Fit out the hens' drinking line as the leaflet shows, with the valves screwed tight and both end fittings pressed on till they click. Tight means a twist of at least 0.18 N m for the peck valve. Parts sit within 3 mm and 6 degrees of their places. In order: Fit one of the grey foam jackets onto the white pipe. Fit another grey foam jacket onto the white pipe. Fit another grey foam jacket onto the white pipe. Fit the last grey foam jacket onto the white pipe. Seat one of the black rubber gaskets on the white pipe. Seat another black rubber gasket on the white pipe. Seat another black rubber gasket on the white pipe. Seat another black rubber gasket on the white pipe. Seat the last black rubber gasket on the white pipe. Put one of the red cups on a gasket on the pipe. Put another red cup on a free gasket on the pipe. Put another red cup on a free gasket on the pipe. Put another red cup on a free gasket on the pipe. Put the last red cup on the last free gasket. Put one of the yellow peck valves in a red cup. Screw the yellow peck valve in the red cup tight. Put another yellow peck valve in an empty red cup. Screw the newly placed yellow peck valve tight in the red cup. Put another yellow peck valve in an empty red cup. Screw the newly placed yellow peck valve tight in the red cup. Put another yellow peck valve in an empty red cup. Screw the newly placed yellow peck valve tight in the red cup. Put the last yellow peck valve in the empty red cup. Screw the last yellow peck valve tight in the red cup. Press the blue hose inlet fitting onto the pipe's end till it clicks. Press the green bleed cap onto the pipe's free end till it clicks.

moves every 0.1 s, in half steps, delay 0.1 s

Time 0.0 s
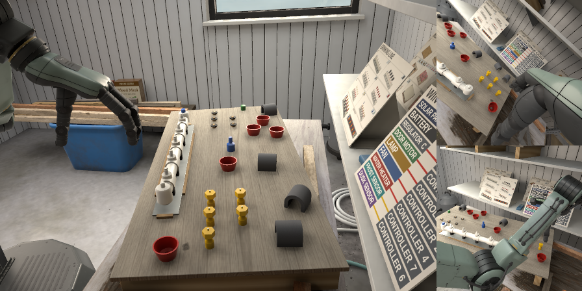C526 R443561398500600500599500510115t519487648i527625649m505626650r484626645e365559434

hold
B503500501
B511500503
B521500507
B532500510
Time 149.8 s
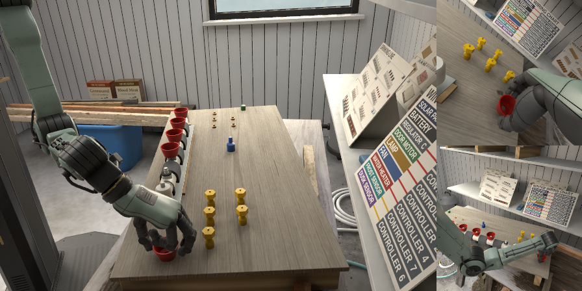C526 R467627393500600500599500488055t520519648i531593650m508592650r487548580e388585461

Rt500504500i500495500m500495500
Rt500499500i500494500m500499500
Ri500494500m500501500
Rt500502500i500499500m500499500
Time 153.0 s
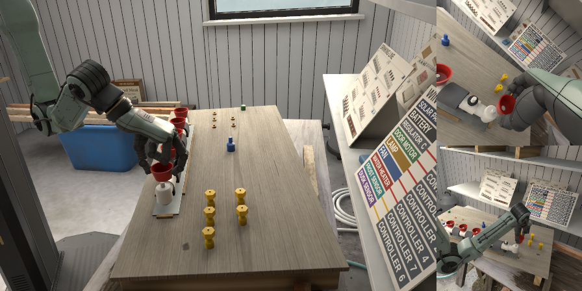C526 R463599434500600499600500497047t520521649i531586650m508588650r487552567e378580482

R491504586
R494514563502498502500
R497512531
hold
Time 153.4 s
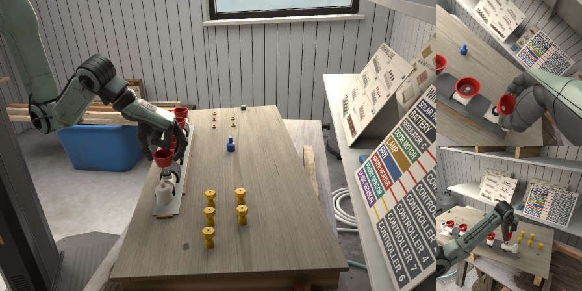C526 R461600451500600499600500499047t519522648i531586650m508588650r487552567e371582492

R500502500
hold
hold
Rt501511499
R500508500
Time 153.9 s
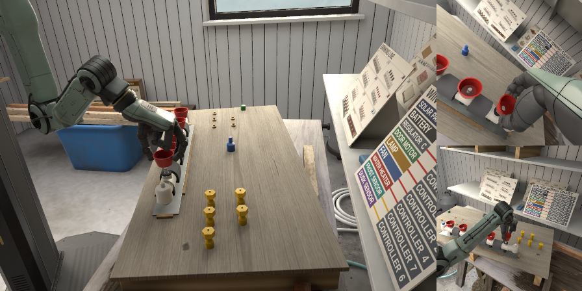C526 R461600451500600500600500500047t519522648i531586650m508588650r487552567e370582493

R500522500498500498500
R500530500
R498530502
R500522500
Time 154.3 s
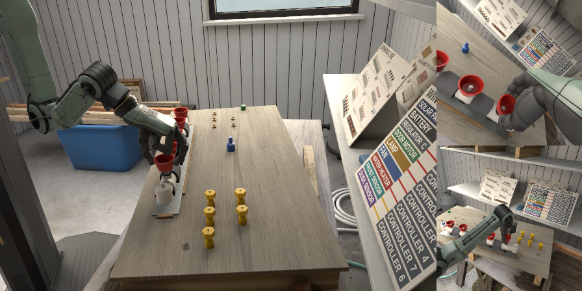C526 R461604451500600499600500500047t519521649i531586650m508588650r487552567e368583494

R500510500
hold
hold
R500500500500498500500t501508499i500497500m500496499
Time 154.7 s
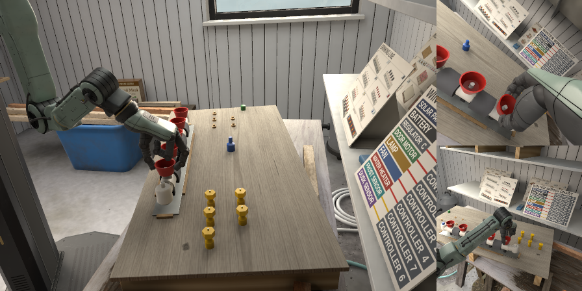C526 R461607451500600499600500500047t519522649i531586650m508588650r487552567e367583495

R500500500500496500500t500503500i500499500m500499500
Rt500499500i500500499m500501500
Ri500501500
Rt500499500m500501500
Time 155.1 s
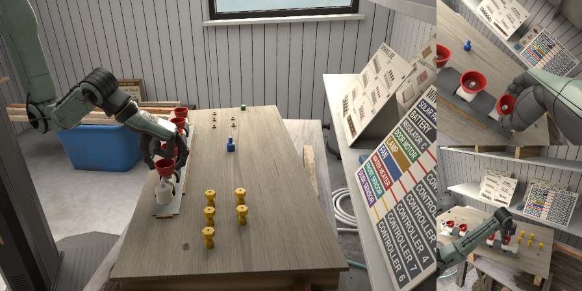C526 R461607451501600499600499501049t519520649i531587650m508589650r487552567e367583495

Ri500501500m500501500
Rt500497500i500503500m500503500
Rt500494500i500508500m500507500r500498504
R500494500t500492500i500510500m500509500r500497507
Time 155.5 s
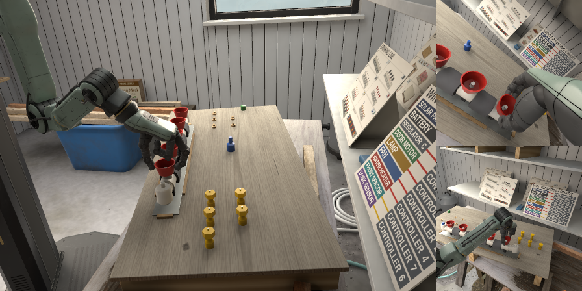C526 R461607451501600499600500501052t519519649i531589650m508591650r487552567e367583495

R500480500i500509500m500508500r500497508
R500468500t500497500r500499507
R500464500r500500505
R500470500r500500503
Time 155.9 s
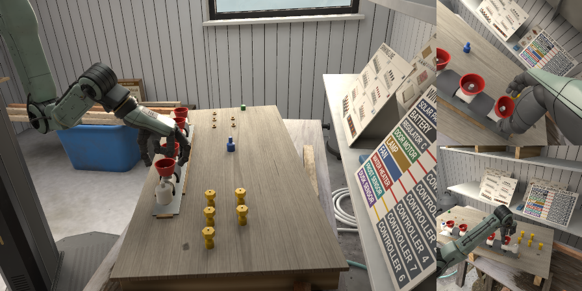C526 R461603451501600499600499501070t519511649i531600650m508601650r487549576e369583494

R500484500
Rr500500501
hold
hold
Ri499501500m500500499
